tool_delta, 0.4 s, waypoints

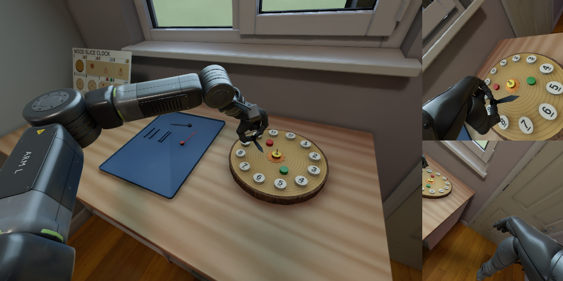R 432 106 -87, 0 100 1, 47 -1 88, 96, tips 15 -12 123, 21 106 124, 4 106 125, -13 107 122, -28 104 102. L 88 376 435, -1 100 0, -84 0 -54, 4, tips 18 -33 107, 18 -59 108, 7 -45 63, -10 -42 56, -22 -42 51. Base. Head 29 30. Camera 468, -6 65 76, 100 10 0

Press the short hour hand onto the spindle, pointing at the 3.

R499500501500500500500 L550459509500500439496t501492496i502509495m500500500r499500501l501501501 E499500
